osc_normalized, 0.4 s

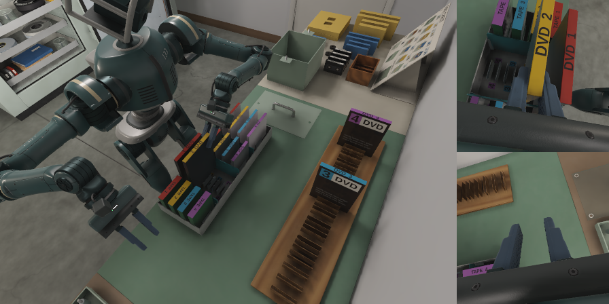R 483 -419 294, 71 0 -71, 0 -100 0, 30. L 362 -63 191, 3 -71 -70, -100 -4 0, 14. Base. Camera 795 -466 892, -39 47 -79, 82 57 -7

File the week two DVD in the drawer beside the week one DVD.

[0.000, 0.000, 0.000, 0.000, 0.000, 0.000, 0.46, 0.002, -0.003, -0.134, -0.005, -0.004, -0.001, 1.00, 0.000, 0.000, 0.000]
